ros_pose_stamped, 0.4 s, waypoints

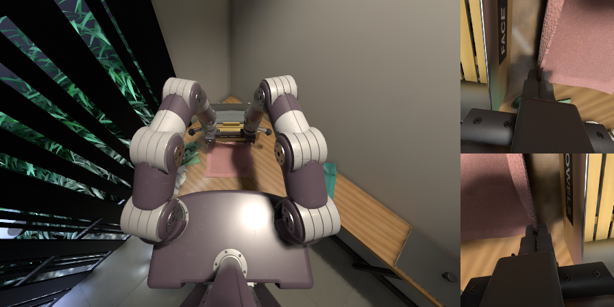R 479 -93 861, 1 1 -100, 100 0 1, 6. L 476 97 860, 1 -1 -100, -100 1 -1, 5. Base. Head 0 63. Camera 7 0 1662, 45 0 -89, 0 -100 0
right_pose: {position: {x: 0.4791, y: -0.0935, z: 0.8605}, orientation: {x: -0.707, y: -0.707, z: -0.007, w: 0.000}}
right_gripper: {position: 0.0063}
left_pose: {position: {x: 0.4760, y: 0.0970, z: 0.8596}, orientation: {x: -0.704, y: 0.710, z: -0.005, w: 0.000}}
left_gripper: {position: 0.0049}
base: {forward: 0.0000, left: 0.0000, turn_left: 0.000}
head: {pan: 0.003, tilt: 1.098}

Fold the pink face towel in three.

right_pose: {position: {x: 0.4711, y: -0.0935, z: 0.8585}, orientation: {x: -0.708, y: -0.707, z: -0.001, w: -0.003}}
right_gripper: {position: 0.0073}
left_pose: {position: {x: 0.4700, y: 0.0990, z: 0.8596}, orientation: {x: -0.702, y: 0.712, z: -0.001, w: 0.001}}
left_gripper: {position: 0.0035}
base: {forward: 0.0006, left: 0.0000, turn_left: 0.000}
head: {pan: 0.018, tilt: 1.095}
